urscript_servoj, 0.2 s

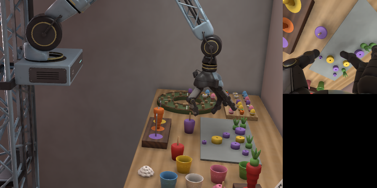R joints -10 44 -13 104 17 34 -37, 713 3 112, -1 0 -100, 92 39 -1, 63, tips 0 -44 169, 30 124 157, 0 42 171, -30 125 157. Torso joints 583. Base. Camera 415 -1494 636, 2 96 -29, 100 -1 3
servoj([-0.1770, 0.7714, -0.2291, 1.8217, 0.2915, 0.5939, -0.6378])
rq_move(149)
set_thumb([0.000, -0.044, 0.169])
set_index([0.030, 0.124, 0.157])
set_middle([0.000, 0.042, 0.171])
set_ring([-0.030, 0.125, 0.157])
set_torso([0.583])
set_base([0.000, 0.000, 0.0000])

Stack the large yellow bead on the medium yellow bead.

servoj([-0.1260, 0.8631, -0.2224, 1.6633, 0.2840, 0.6487, -0.6513])
set_thumb([0.000, -0.044, 0.168])
set_base([0.000, 0.000, -0.0001])
